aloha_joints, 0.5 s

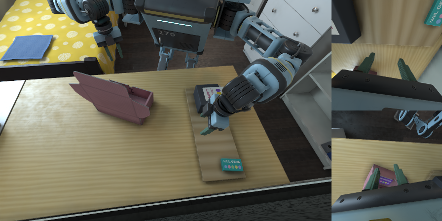R joints 127 69 -75 140 103 -90 34, 363 -238 151, 10 16 -98, -63 77 6, 39. L joints 128 43 -85 85 101 -87 -39, 596 226 130, 3 -23 -97, 99 15 -1, 66. Torso joints 299. Base. Camera 886 143 653, -50 -12 -86, -26 96 2
[2.228, 0.750, -1.492, 1.483, 1.763, -1.520, -0.675, 0.60, 2.223, 1.196, -1.301, 2.449, 1.793, -1.578, 0.599, 0.36, 0.299, 0.000, 0.000, 0.000]

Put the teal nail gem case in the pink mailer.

[2.238, 0.732, -1.509, 1.021, 1.735, -1.601, -1.049, 0.60, 2.223, 1.197, -1.301, 2.448, 1.794, -1.578, 0.598, 0.36, 0.299, 0.000, 0.000, 0.000]
